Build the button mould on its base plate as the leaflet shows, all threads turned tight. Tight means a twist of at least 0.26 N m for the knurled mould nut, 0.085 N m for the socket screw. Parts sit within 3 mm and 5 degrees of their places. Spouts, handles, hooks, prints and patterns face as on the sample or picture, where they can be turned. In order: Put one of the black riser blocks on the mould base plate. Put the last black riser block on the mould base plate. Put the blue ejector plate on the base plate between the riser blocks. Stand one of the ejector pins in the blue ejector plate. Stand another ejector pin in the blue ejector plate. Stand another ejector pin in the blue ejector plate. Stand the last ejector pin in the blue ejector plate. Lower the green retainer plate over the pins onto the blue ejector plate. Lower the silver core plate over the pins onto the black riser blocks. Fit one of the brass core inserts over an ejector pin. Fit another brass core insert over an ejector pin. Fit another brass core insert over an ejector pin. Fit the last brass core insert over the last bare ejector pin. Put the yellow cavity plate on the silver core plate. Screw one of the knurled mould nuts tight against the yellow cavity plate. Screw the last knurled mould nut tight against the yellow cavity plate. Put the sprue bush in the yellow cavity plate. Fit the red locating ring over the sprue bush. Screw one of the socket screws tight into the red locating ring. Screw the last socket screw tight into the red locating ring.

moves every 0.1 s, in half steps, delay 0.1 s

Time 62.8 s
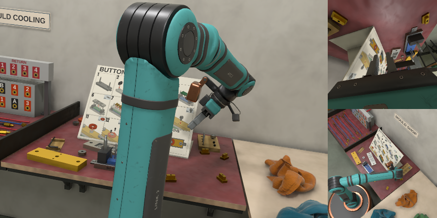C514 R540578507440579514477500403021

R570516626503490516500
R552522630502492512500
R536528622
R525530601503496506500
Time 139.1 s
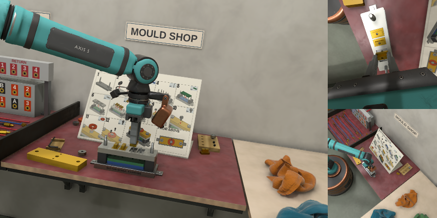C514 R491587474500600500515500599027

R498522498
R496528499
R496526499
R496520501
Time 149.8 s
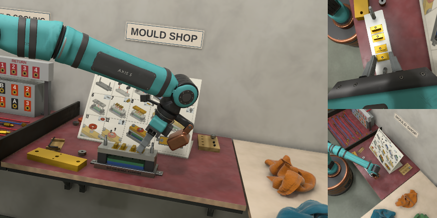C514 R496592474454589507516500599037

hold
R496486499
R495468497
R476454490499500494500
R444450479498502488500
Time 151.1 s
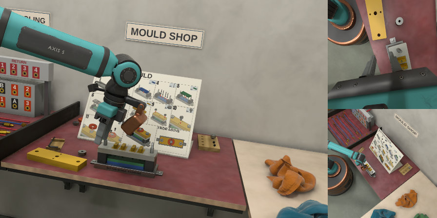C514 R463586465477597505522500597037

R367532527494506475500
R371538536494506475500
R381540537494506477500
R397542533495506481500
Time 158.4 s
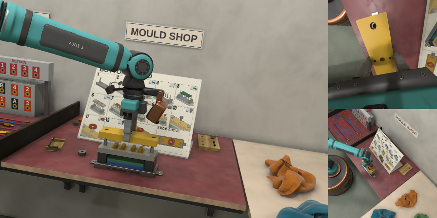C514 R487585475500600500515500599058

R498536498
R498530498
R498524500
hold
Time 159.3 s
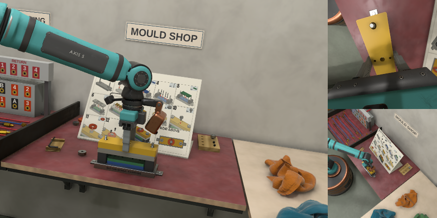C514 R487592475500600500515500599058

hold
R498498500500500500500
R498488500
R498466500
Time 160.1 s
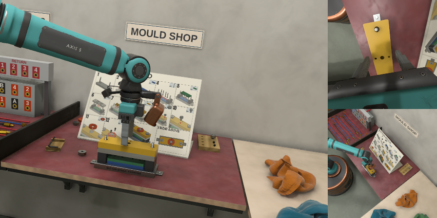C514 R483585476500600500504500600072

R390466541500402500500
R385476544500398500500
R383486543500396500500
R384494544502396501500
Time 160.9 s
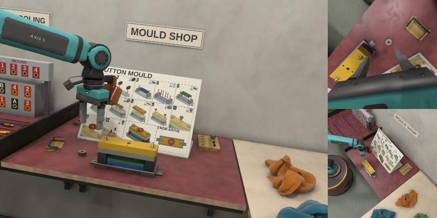C514 R451584489501600500416501555072

R468594509
R486574503500488500500
R494548501500496500500
R497526499
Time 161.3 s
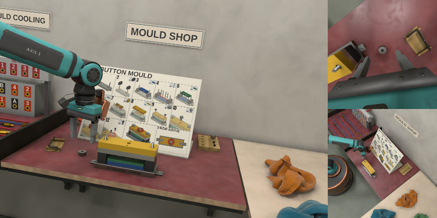C514 R445598491500600500408500540072

hold
hold
hold
hold
R497512499500500500476
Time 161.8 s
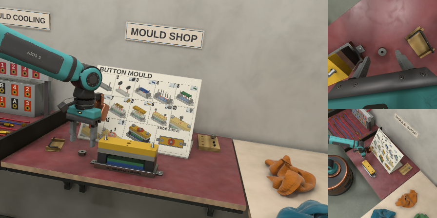C514 R445600491500600500408500540072

R497528499
R499544498
R499550498
R499542498
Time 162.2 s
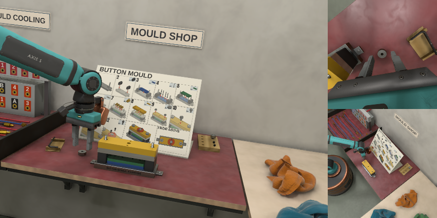C514 R445606491500600500408500540048

R497532499
R497518499
hold
hold
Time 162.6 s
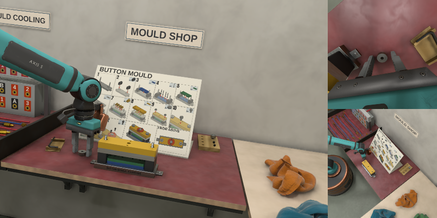C514 R445610491500600500408500540048

hold
hold
R499498498500500500460
R499498498500500500460
R499498498500500500461
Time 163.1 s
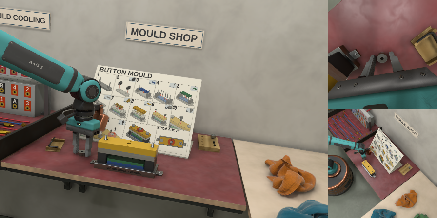C514 R445610491500600500408500540029

hold
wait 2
R500480500
R500460500
R501426497500498500500
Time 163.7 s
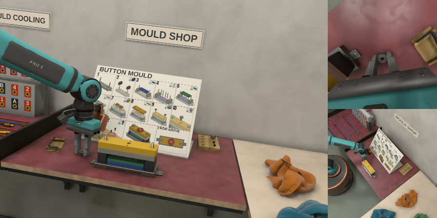C514 R445609491500600500408500540026

R507398495500492500500
R518380486500478500500
R534376477500462500500
R555392464500442500500
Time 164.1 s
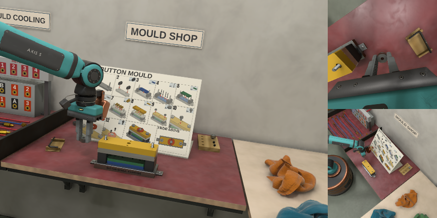C514 R447595490500600500406500534026

R570412456500426500500
R578436450500418500500
R580456450500416500500
R573474454500424500500
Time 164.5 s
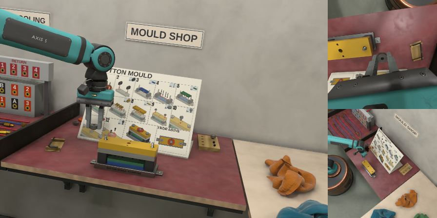C514 R457582484500600500400500498026

R561488461498434498500
R540502471498454498500
R524512482499472498500
R510512491
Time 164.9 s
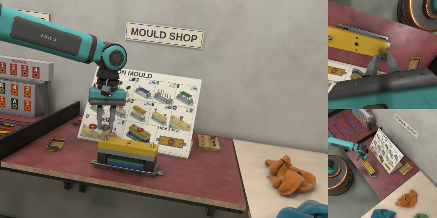C514 R467580478500600500406500465026

hold
R498502499500498500500
hold
R498498499
hold
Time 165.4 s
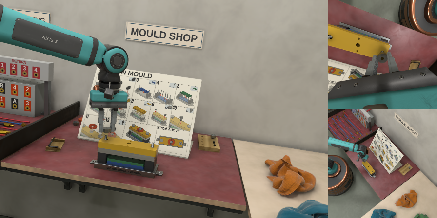C514 R467582478500600500408500461026

R498498499
R498502499
R498508499
R498512499
R498514499
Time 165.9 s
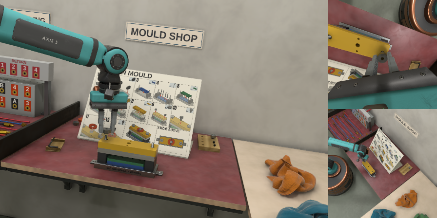C514 R467583478500600500408500461026

R498512499
R496512498
R498512499
R498512499
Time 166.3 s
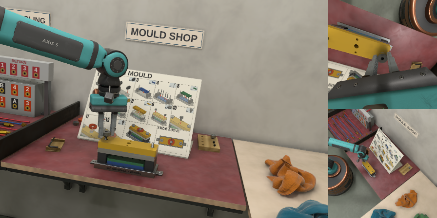C514 R467585478500600500408500461026

hold
hold
hold
R498498499500544500500
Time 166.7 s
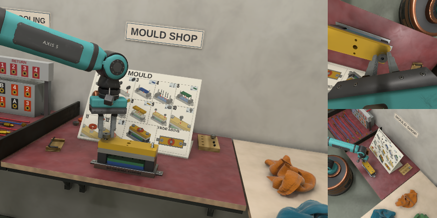C514 R467586478500600500408500461026

R498498499500586500500
R498498499500624500500
R498498500500640498500
R498498500500646500500
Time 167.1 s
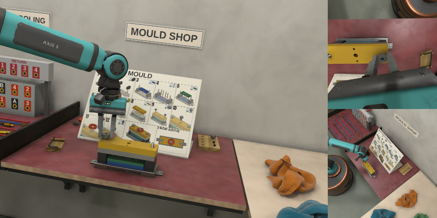C514 R467586478500600500400500502026

R498498498500646500500
R499498498500646500500
R499498498500648500500
R499498498500648500500
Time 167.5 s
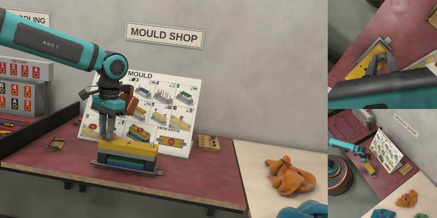C514 R467586478500600500430500571026

R498498499500648500500
R498498499500648500500
R498498499500648500500
R498498500500648500500
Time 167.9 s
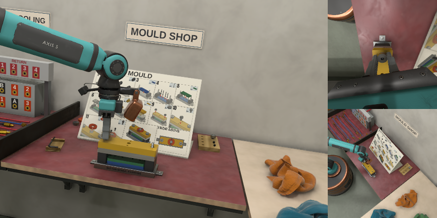C514 R467586478500600500501500600026

R500498498500648500500
R499498498500646500500
R499498498500646500500
R499498498500646500500
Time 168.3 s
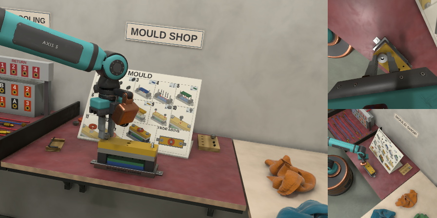C514 R467587478500600500571500570026

R498498499500648500500
R498498499500648500500
R499498498500648500500
R498500498500648500500
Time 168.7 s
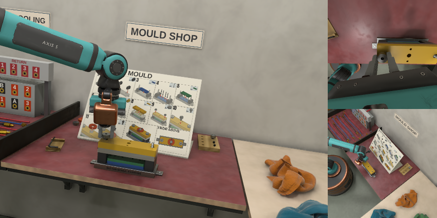C514 R467587478500600500600500491026

R498500498500640500500
R499498498500604500500
R499498498500562500500
hold
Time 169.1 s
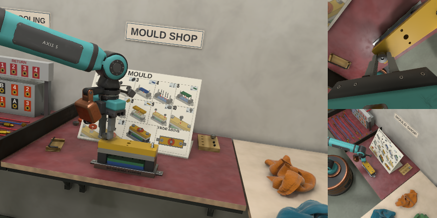C514 R467587478500600500578500437026

hold
hold
hold
R499500499500500500510
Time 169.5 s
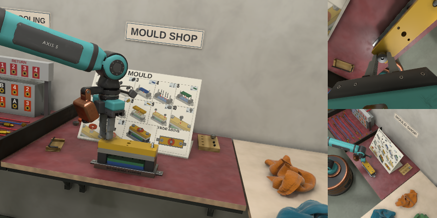C514 R467587478500600500573500431026

R499500499500500500509
hold
hold
R497496500500492500500
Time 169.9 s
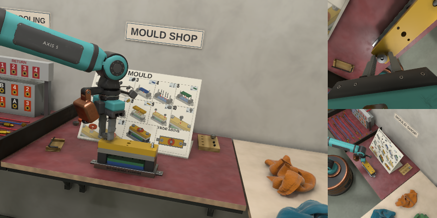C514 R468587478500600500573500431035

R497496500500452500500
R497496500500408500500
R499498498500370500500
R499498498500352500500
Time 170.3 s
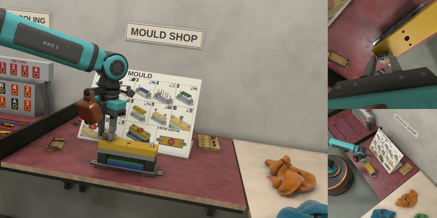C514 R467587478500600500588500453035

R497498499500346500500
R498498498500344500500
R498496500500342500500
R498496500500342498500
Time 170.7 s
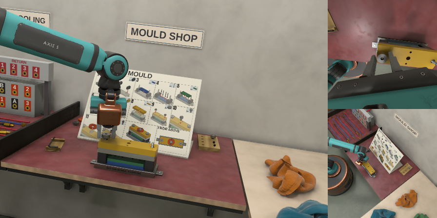C514 R467587478500600500595500531035

R498496499501342498500
R497498498501342498500
R497498500500342500500
R497498499500342500500
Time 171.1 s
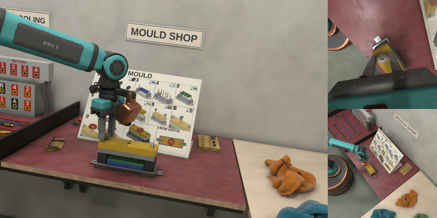C514 R467587478500600500531500595035

R497498499500342500500
R498496498500342500500
R498496498500342500500
R498496499500342500500
